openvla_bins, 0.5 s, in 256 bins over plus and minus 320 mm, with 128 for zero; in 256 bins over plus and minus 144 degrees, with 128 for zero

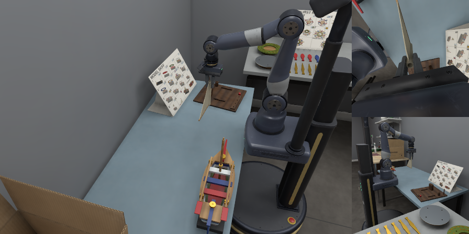R 177 -167 1337, 4 76 65, -91 -24 35, 16. Base. Camera 1788, -4 -77 -64

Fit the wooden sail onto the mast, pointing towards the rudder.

128 142 74 128 126 126 0 128 128 128
